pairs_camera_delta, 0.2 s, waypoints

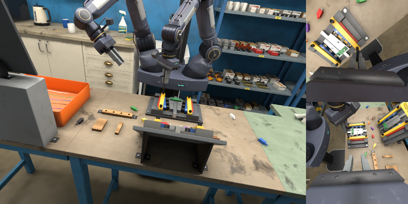R -148 -184 788, 63 70 33, -13 51 -85, 24. L 62 -109 872, -8 84 54, -58 -47 66, 6. Base. Camera 487, 10 -85 -52

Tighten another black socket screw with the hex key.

R: position x=+0 y=+0 z=+0 | L: position x=+0 y=+3 z=+2 grip=-5
